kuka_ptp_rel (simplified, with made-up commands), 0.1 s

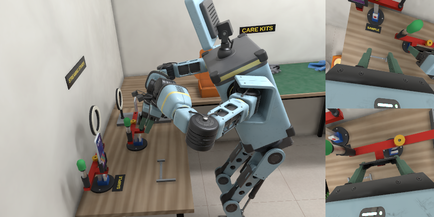R joints 105 6 -81 93 -124 96 -98, 524 46 988, 44 0 -90, 1 -100 1, 79. L joints 120 55 -83 128 -105 89 -108, 474 226 1066, 45 0 -89, 0 -100 0, 46. Torso joints 440. Base. Camera 342 1261 1703, 5 -88 -47, -100 -1 -9

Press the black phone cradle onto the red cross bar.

R: PTP_REL {A1 -0.14, A2 0.07, A3 0.05, A4 -0.07, A5 0.07, A6 -0.18, A7 -0.07}
R: GRIP(97.2)
